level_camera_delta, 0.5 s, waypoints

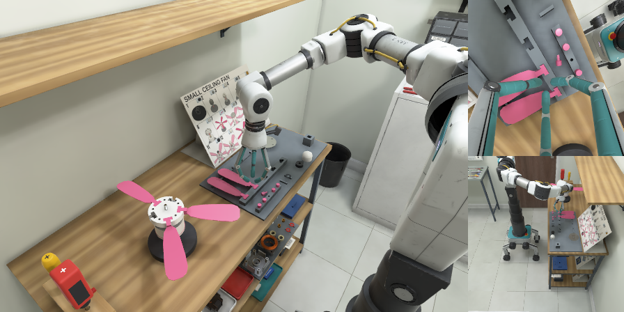R 61 666 734, 0 100 0, -12 0 -99, 18, tips 0 -15 200, 14 8 200, -13 7 200. Base. Camera 1544, 0 61 79, 100 0 0

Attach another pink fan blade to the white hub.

R513521512500499500499t500500500i501500500m500500500 B500500500
